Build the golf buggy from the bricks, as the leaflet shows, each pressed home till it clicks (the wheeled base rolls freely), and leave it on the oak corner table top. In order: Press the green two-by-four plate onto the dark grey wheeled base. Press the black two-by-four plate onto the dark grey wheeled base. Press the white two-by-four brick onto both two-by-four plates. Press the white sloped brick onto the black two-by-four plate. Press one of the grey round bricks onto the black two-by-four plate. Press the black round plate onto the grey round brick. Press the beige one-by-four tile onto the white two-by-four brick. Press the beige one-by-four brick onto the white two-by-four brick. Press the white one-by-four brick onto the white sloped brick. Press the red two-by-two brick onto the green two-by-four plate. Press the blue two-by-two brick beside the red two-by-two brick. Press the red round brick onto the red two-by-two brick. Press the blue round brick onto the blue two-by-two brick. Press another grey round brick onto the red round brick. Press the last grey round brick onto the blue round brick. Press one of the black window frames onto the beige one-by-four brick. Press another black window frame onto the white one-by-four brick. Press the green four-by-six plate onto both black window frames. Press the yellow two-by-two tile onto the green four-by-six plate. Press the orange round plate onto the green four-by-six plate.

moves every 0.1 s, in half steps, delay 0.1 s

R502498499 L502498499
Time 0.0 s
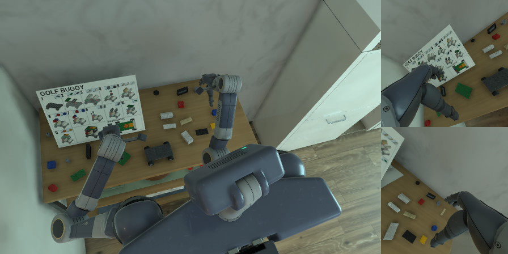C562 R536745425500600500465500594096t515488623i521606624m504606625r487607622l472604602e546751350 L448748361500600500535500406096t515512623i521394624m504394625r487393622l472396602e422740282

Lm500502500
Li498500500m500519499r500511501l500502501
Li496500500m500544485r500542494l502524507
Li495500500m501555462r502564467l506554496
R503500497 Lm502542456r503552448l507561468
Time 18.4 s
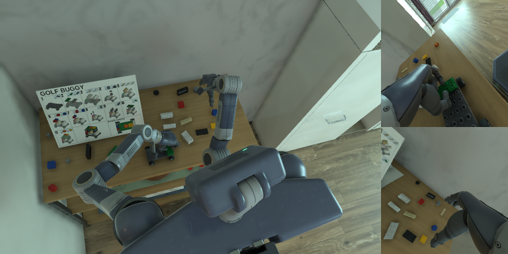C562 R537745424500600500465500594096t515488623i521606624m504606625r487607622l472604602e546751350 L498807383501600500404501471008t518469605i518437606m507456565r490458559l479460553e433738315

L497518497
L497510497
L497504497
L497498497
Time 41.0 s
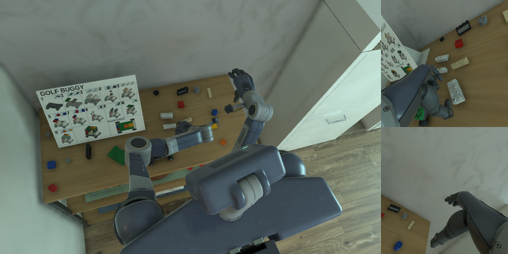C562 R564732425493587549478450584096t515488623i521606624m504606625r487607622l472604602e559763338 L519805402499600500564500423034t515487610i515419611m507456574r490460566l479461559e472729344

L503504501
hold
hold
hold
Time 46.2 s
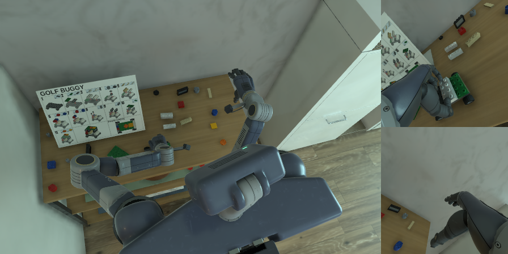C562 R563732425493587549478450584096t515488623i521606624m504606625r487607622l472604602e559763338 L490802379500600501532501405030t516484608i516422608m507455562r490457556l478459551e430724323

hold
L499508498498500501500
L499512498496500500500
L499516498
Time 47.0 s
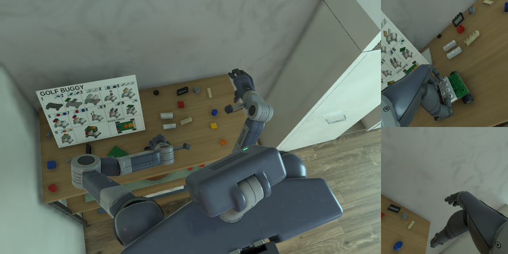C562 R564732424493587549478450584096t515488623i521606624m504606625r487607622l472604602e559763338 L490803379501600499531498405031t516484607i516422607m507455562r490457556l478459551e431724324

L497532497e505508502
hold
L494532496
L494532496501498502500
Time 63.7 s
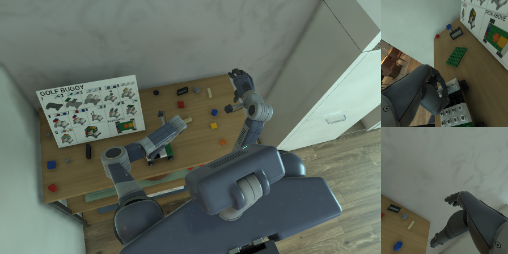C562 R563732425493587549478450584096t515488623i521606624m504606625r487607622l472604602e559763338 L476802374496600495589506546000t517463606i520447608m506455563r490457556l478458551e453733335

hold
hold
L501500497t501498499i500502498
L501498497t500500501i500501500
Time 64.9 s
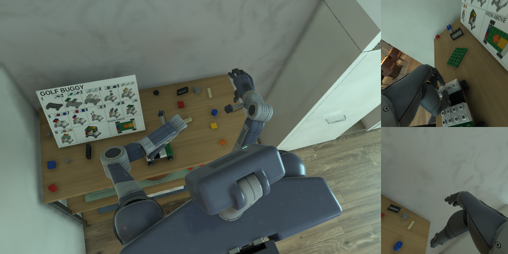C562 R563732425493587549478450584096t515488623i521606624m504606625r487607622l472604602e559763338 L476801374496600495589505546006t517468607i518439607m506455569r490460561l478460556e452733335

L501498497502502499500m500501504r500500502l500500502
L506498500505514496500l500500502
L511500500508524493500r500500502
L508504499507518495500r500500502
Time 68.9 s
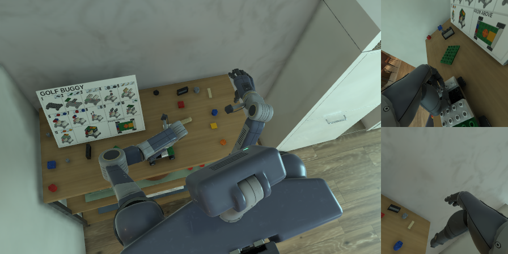C562 R564732424493587549478450584096t515488623i521606624m504606625r487607622l472604602e559763338 L478805374499600500594500535004t517468606i519442603m506456574r490460566l478461559e450734334

Lt501498499i499497505r500500499
L497526499t501495498i499499504m500500497r500500497l501500497
L497516499t501494498i499501504
L497504499m500500497r500500497
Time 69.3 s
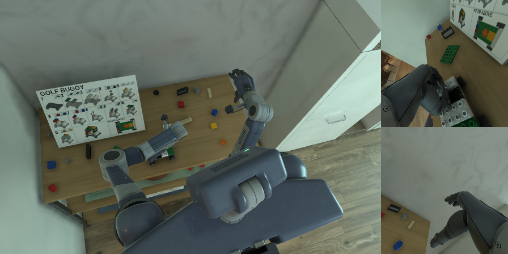C562 R564732424493587549478450584096t515488623i521606624m504606625r487607622l472604602e559763338 L478805374500600501594500535003t517467606i519441602m506456572r490460564l479461558e450734333

L500496500m500500497r500500497l501500498
L500490500t501495498m500500497l501500498
L501490497m500500497r500500497l500500498
L500492496t500499500i500500501m500500497r500500497l500500498
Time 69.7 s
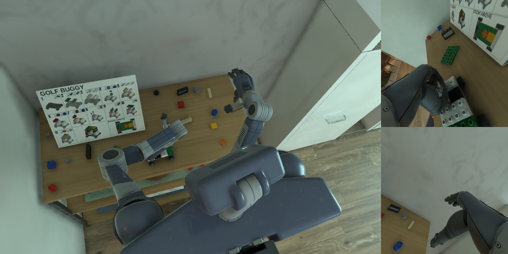C562 R563732425493587549478451584096t515488623i521606624m504606625r487607622l472604602e559763338 L478804374500600500594500534000t518463605i519442606m506456569r490460561l479460555e450734333

Lt499505502i499496502m500500506r500500505l500500504
hold
Lt500505501
Ll500500502
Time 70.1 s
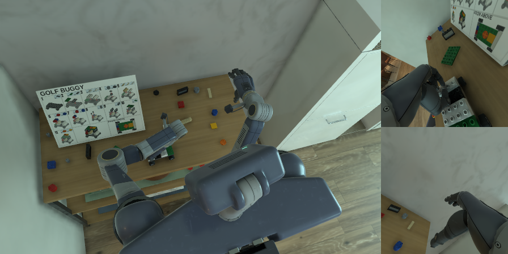C562 R563732425493587549478450584096t515488623i521606624m504606625r487607622l472604602e559763338 L478803374500600500594500534003t517466606i518439607m507457572r490460564l479461557e449733333

L499498498r500500501
L499494498
L499490498
L501486497
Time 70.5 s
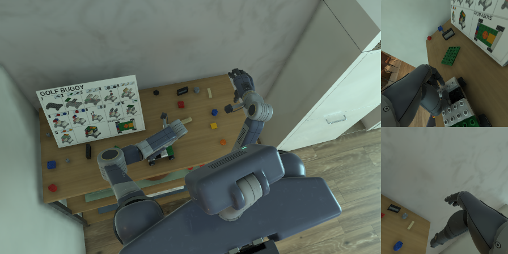C562 R563732425493587549478450584096t515488623i521606624m504606625r487607622l472604602e559763338 L478802374500600500594500534006t518468606i518438608m507456574r490460566l479461559e449733333

L502484499
L500482500
L499476498e496486506
L499466498e494482507
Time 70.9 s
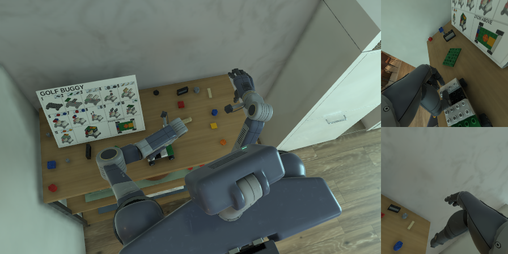C562 R563732425493587549478450584096t515488623i521606624m504606625r487607622l472604602e559763338 L478799374500600500594500534006t518468606i518438608m507456574r490460566l479461559e448732334

L501456497e491482506
L501448497e489470511
L499446498e488452518
L499464498e493464514
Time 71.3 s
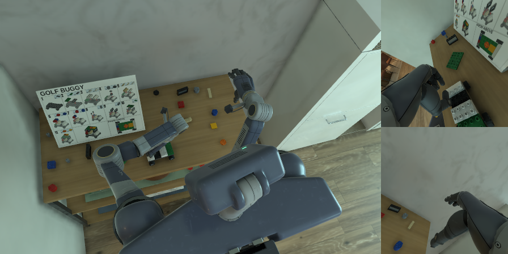C562 R563732425493587549478450584096t515488623i521606624m504606625r487607622l472604602e559763338 L478790374500600500594500534006t518468606i518438608m507456574r490460566l479461559e446727335

Le498486505
hold
hold
hold
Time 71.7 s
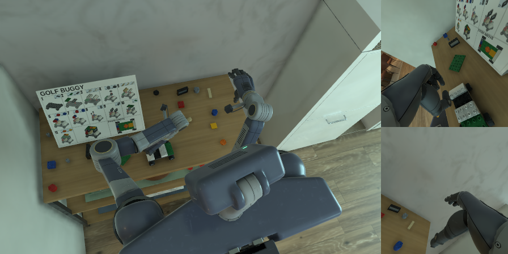C562 R563732425493587549478450584096t515488623i521606624m504606625r487607622l472604602e559763338 L478785374500600500594500534006t518468606i518438608m507456574r490460566l479461559e445722337

L501494504502502499500
L501486514503506497500
L504476526503510492500e498496501
L504466537505514491500e498496501
L503456546507518491500e499490503
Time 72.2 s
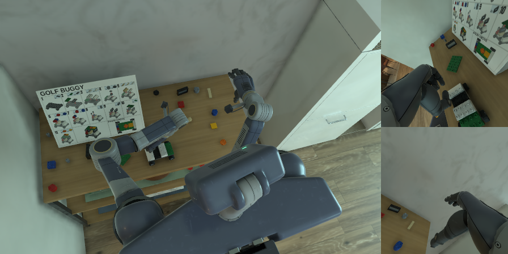C562 R563732425493587549478450584096t515488623i521606624m504606625r487607622l472604602e559763338 L479781379504600502596495529006t518468606i518438608m507456574r490460566l479461559e445721337

L504444554510522487500e497486503
L503432561513526489500e495484504
L499418567513530490500e495482504
L496404571516534492500e498480505
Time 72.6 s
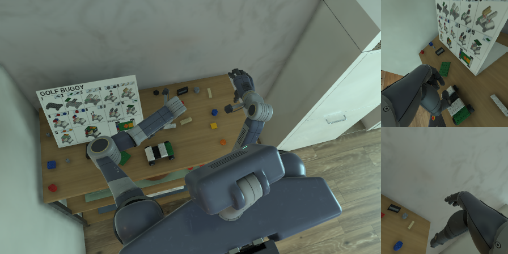C562 R563732425493587549478450584096t515488623i521606624m504606625r487607622l472604602e559763338 L480768392514599508598486510006t518468606i518438608m507456574r490460566l479461559e444717338

L491390570519536495500e498478505
L483380567521538498500e495476504
L477368563522540502500e495474504
L470356555524542506500e498476505
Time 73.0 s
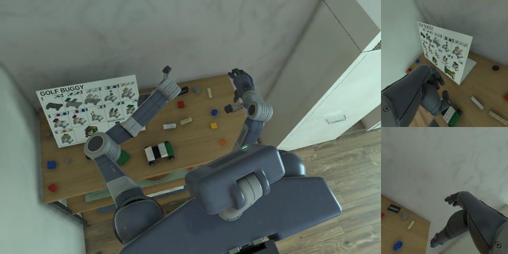C562 R563732425493587549478450584096t515488623i521606624m504606625r487607622l472604602e559763338 L477742409520597516596483480006t518468606i518438608m507456574r490460566l479461559e443712340

L464350544523542510500e498472505
L455346533526538516500e498470505
L447344523526536522500e497470503
L442344510525534525500e500468504
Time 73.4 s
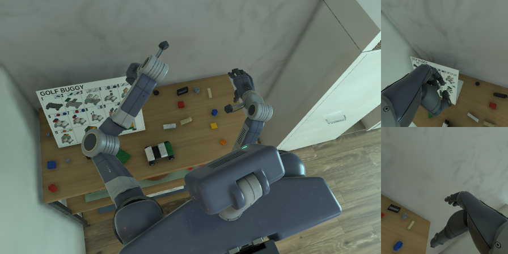C562 R563732425493587549478450584096t515488623i521606624m504606625r487607622l472604602e559763338 L468709419518594527586498449006t518468606i518438608m507456574r490460566l479461559e443705341

L437348497524530527500e501472504
L430354485523524532500e501470504
L428364475520520533500e501472502
L427374467518516534500e502474499
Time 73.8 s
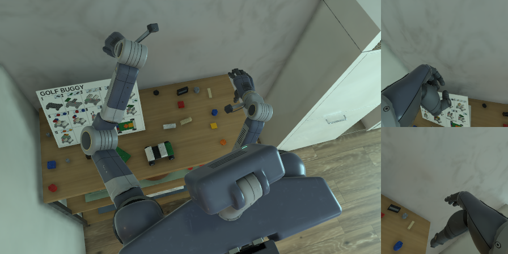C562 R563732425493587549478450584096t515488623i521606624m504606625r487607622l472604602e559763338 L453675418505591540571525434006t518468606i518438608m507456574r490460566l479461559e443697341

L426386460515514533500e503474501
L429398455512510532500e503472501
L434412453510506531500e502478499
L439424453508504527500e502478499
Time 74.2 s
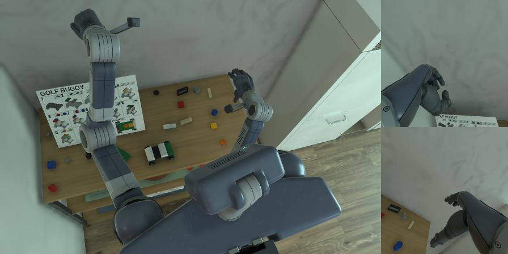C562 R563732425493587549478450584096t515488623i521606624m504606625r487607622l472604602e559763338 L436651410488586550555547431006t518468606i518438608m507456574r490460566l479461559e444691342

L444436456508504525500e505478502
L452448459504502522500e504484500
L459460462503500518500e502486499
L466468468501500514500e502488499
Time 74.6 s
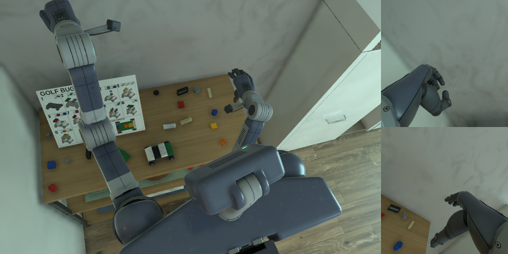C562 R563732425493587549478450584096t515488623i521606624m504606625r487607622l472604602e559763338 L423637401475580554544559432006t518468606i518438608m507456574r490460566l479461559e444686341

L473476476501498513500e505490502
L483484483501498508500e505496502
L494490490501500504500
L500496494
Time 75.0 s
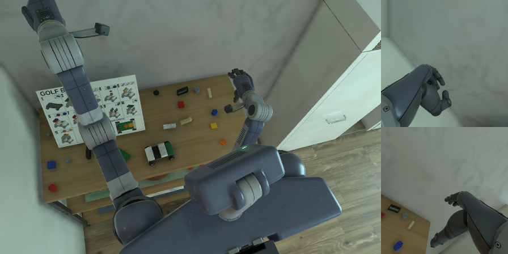C562 R563732425493587549478450584096t515488623i521606624m504606625r487607622l472604602e559763338 L417633397469578554540563433006t518468606i518438608m507456574r490460566l479461559e445685342

hold
L501498497
hold
B500499500
B502491498
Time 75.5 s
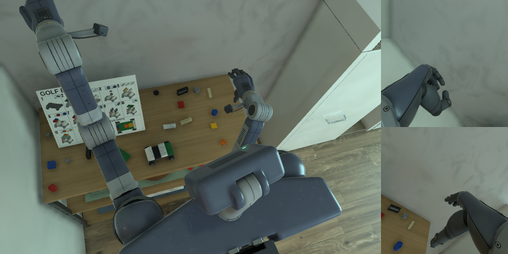C562 R563732425493587549478450584096t515488623i521606624m504606625r487607622l472604602e559763338 L417632397469578554539563433006t518468606i518438608m507456574r490460566l479461559e445685342

B506478495
B510465493
B513455491
B514447489
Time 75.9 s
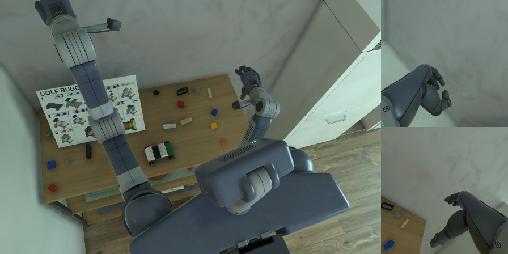C562 R578732433494587549480450584096t515488623i521606624m504606625r487607622l472604602e573763346 L431632407470578555538563432006t518468606i518438608m507456574r490460566l479461559e458685352

R504500499501500502500 B515444489
B515446489
B513452490
B510460492
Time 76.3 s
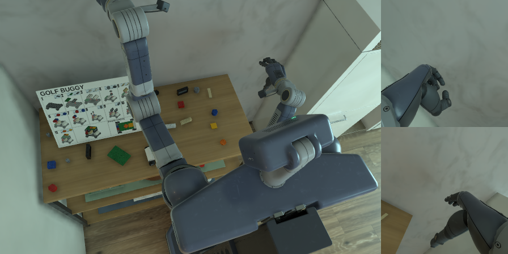C562 R605732446495587550483450585096t515488623i521606624m504606625r487607622l472604602e595763359 L457632426471578556535563431006t518468606i518438608m507456574r490460566l479461559e481685369

B507472494
B504486497
hold
hold
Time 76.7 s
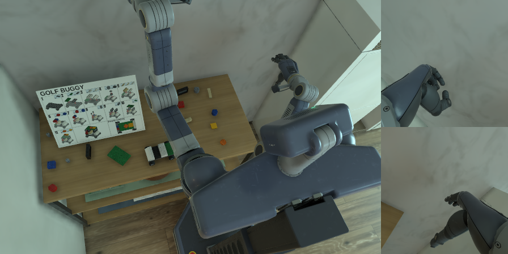C562 R613732450495587550484450585096t515488623i521606624m504606625r487607622l472604602e603763363 L466632431472578556535563430006t518468606i518438608m507456574r490460566l479461559e488685374

hold
R504500500
hold
hold
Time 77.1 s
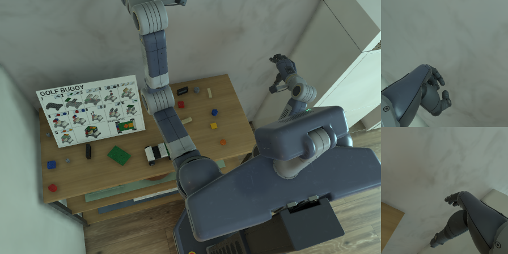C562 R612732449496587550484450585096t515488623i521606624m504606625r487607622l472604602e602763363 L464632431472578556535563430006t518468606i518438608m507456574r490460566l479461559e488685374

hold
hold
hold
R501502497 L501502497
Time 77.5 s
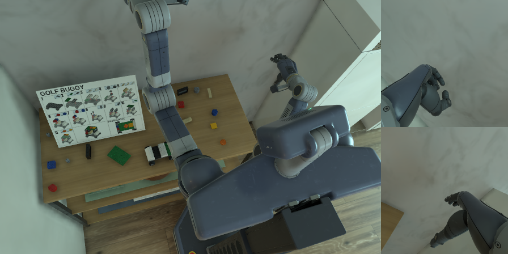C562 R612732449496587550484450585096t515488623i521606624m504606625r487607622l472604602e603763363 L464632431472578556535563430006t518468606i518438608m507456574r490460566l479461559e488685374

R502512499e500512500 L504510499e500512500
R502522499e499524503 L504522499e500524500
R501532497e497534503 L501532497e500534500
R501540497e500540500 L499540498e500542500
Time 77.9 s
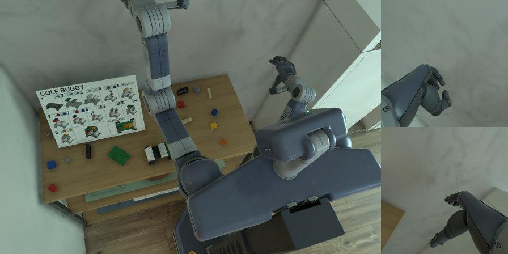C562 R612737449496587550484450585096t515488623i521606624m504606625r487607622l472604602e603768362 L464637431472578556535563430006t518468606i518438608m507456574r490460566l479461559e488690374

R499550498e503546492 L499550498e501552502
R499550498e505546490 L501550497e501552502
R501544497e502542495 L503544497e500546500
R501536497e499538503 L503536497e500538500
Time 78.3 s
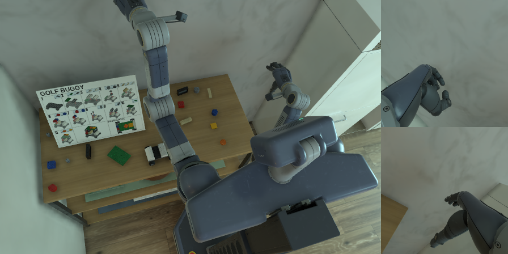C562 R612748449496587550484450585096t515488623i521606624m504606625r487607622l472604602e603778361 L464648431472578556535563430006t518468606i518438608m507456574r490460566l479461559e488701374

R501536497e498538505 L501536497e500538500
R502538499e497540503 L501538497e500540500
R502540499e498540501 L501540497e500542500
R501540497e500540500 L501540497e500542500
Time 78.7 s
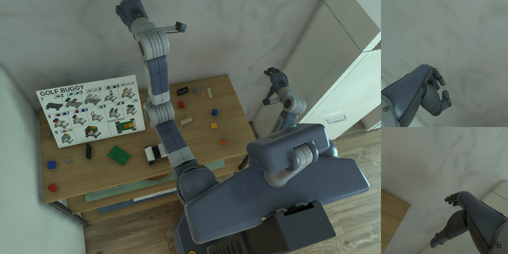C562 R612755449496587550484450585096t515488623i521606624m504606625r487607622l472604602e603785361 L464656431472578556535563430006t518468606i518438608m507456574r490460566l479461559e488707374

R501540497e500540500 L501540497e500542500
R501538497e500540500 L501538497e500540500
R499538498e501538502 L501536497e500538500
R501536497e499538503 L501536497e502538499
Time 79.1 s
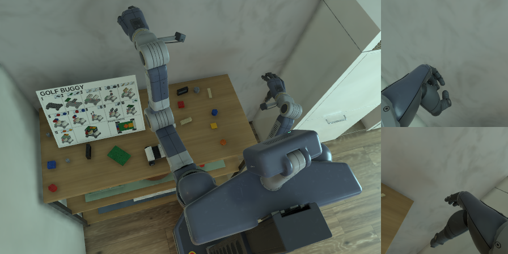C562 R612766449496587550484450585096t515488623i521606624m504606625r487607622l472604602e603796361 L464666431472578556535563430006t518468606i518438608m507456574r490460566l479461559e488719374

R502536499e497538503 L501536497e503538501
R502538499e499538503 L501538497e500540500
R501538497e500540500 L501538497e500540500
R501536497e499538503 L501534497e500536500
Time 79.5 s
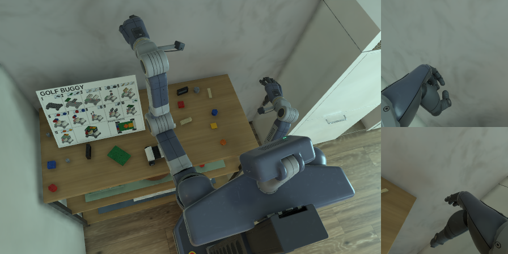C562 R612774449496587550484450585096t515488623i521606624m504606625r487607622l472604602e603805361 L464675431472578556535563430006t518468606i518438608m507456574r490460566l479461559e488727374

R499528498e494534511 L503526497e502530499
R499518498e493524514 L503518497e502520499
L501506497
hold
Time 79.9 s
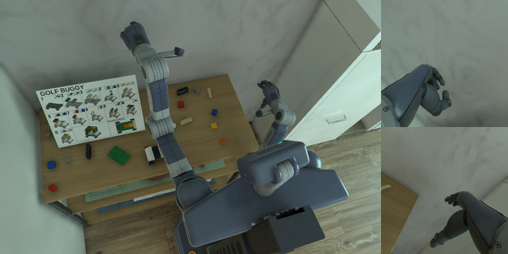C562 R612779449495587550484450585096t515488623i521606624m504606625r487607622l472604602e602810363 L464679431472578556535563430006t518468606i518438608m507456574r490460566l479461559e488731374

hold
hold
hold
R502500499 L522502513497504499500t500504500i500497500
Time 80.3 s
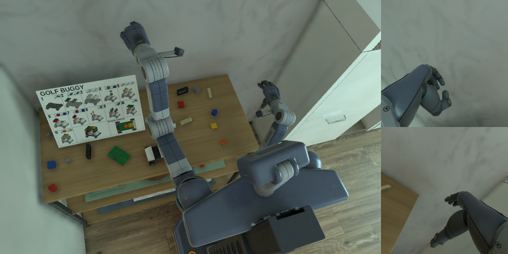C562 R612779449496587550484450585096t515488623i521606624m504606625r487607622l472604602e602810363 L464679431472578556535563430006t518468606i518438608m507456574r490460566l479461559e488731374

L545506527494510496500
L569514544492514497500
L585526557495518498500
L591538563497518499500
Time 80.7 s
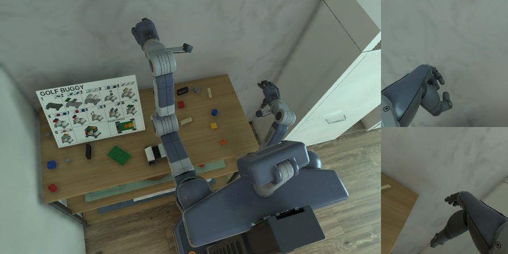C562 R612779449496587550484450585096t515488623i521606624m504606625r487607622l472604602e602810363 L478683440480581555529559424011t518472606i518435608m506456574r490460566l479461559e496732377

L593550560498518501500
L589560557503516503500
L585570552505514507500
L580580550505514507500
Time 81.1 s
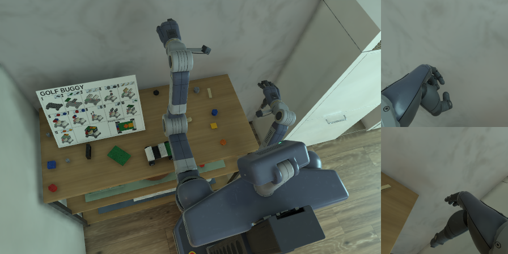C562 R612779449496587550484450585096t515488623i521606624m504606625r487607622l472604602e602810363 L499696454484580558518560422011t518472606i518435608m506456574r490460566l479461559e505744381

L575586548503514507500
L566592543500512506500
L560598539496510506500
L553604535491508506500
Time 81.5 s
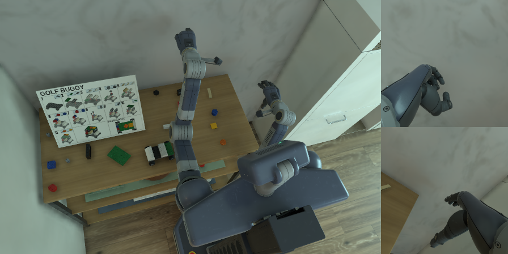C562 R612779449496587550484450585096t515488623i521606624m504606625r487607622l472604602e602810363 L514717465485580559507560420011t518472606i518435608m506456574r490460566l479461559e511760380

L549608532486508503500
L542610531480506499500
L536612527477506496500
L530616522473506496500
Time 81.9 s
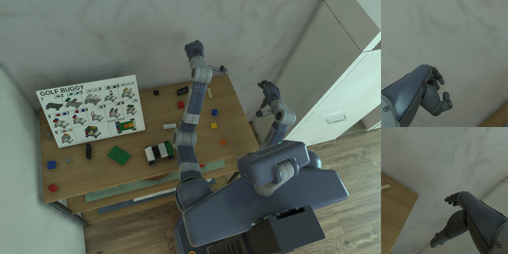C562 R612779449496587550484450585096t515488623i521606624m504606625r487607622l472604602e602810363 L524742471488587548503548412011t518472606i518435608m506456574r490460566l479461559e515770377

L527618519468506495500
L522618517465504494500
L517618517465504492500
L514620514467504492500
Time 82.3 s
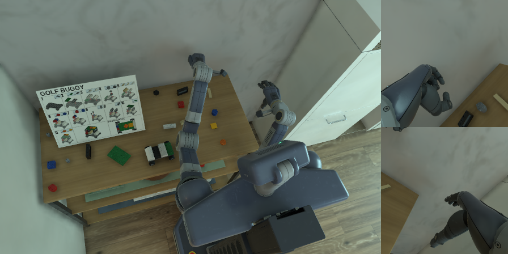C562 R612779449496587550484450585096t515488623i521606624m504606625r487607622l472604602e602810363 L529770475493597523501524403011t518472606i518435608m506456574r490460566l479461559e518772376

L508620510471502492500
L507618506476500494500
L506610504481500495500
L503592501487500494500
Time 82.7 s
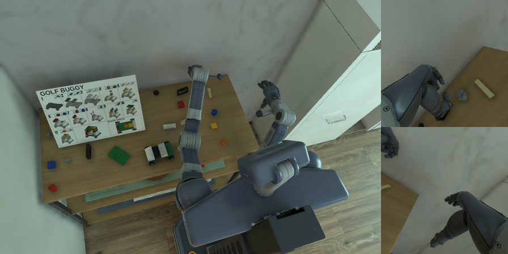C562 R612779449496587550484450585096t515488623i521606624m504606625r487607622l472604602e602810363 L531796477498600504501504400011t518472606i518435608m506456574r490460566l479461559e520773376

L500568500492500497500
L499536498
hold
hold
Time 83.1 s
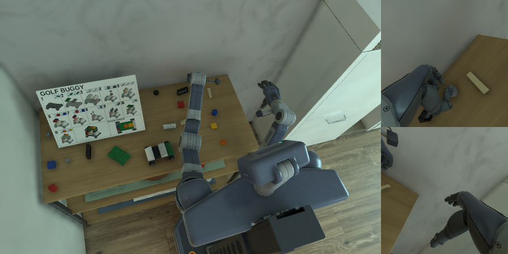C562 R612779449496587550484450585096t515488623i521606624m504606625r487607622l472604602e602810363 L532806477500600500501500400011t518472606i518435608m506456574r490460566l479461559e521774376

hold
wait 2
L499510498
L499522498500498500500
L499524496
